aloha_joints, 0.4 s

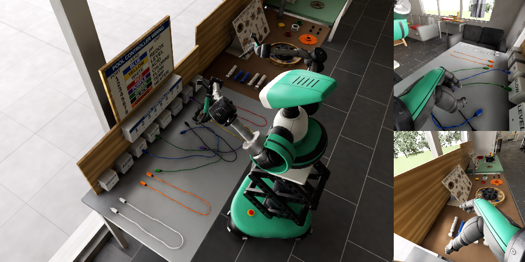R joints 149 86 -111 133 -128 103 -42, 494 -399 264, 70 1 -71, 0 -100 0, 96, tips 15 -12 123, 21 106 124, 4 106 125, -13 107 122, -28 104 102. L joints 136 1 -127 83 -68 113 30, 518 120 143, 43 45 -78, 72 -70 -1, 15, tips 14 -26 124, 16 -68 125, 7 -44 75, -9 -40 66, -21 -39 60. Torso joints 160. Base. Camera -14 975 1353, 32 -52 -79, -85 -53 0
[2.375, 0.025, -2.223, 1.454, -1.187, 1.967, 0.531, 0.16, 0.014, -0.026, 0.124, 0.016, -0.068, 0.125, 0.007, -0.044, 0.075, -0.009, -0.040, 0.066, -0.021, -0.039, 0.060, 2.600, 1.508, -1.939, 2.313, -2.240, 1.795, -0.725, 1.00, 0.015, -0.012, 0.123, 0.021, 0.106, 0.124, 0.004, 0.106, 0.125, -0.013, 0.107, 0.122, -0.028, 0.104, 0.102, 0.160, 0.000, 0.000, 0.000]

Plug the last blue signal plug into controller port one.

[2.121, -0.156, -2.264, 0.944, -1.300, 2.009, 0.401, 0.15, 0.014, -0.026, 0.124, 0.014, -0.068, 0.126, 0.007, -0.044, 0.074, -0.009, -0.040, 0.066, -0.021, -0.039, 0.059, 2.611, 1.509, -1.929, 2.314, -2.232, 1.802, -0.733, 1.00, 0.015, -0.012, 0.123, 0.021, 0.106, 0.124, 0.004, 0.106, 0.125, -0.013, 0.107, 0.122, -0.028, 0.104, 0.102, 0.157, 0.000, 0.000, -0.001]
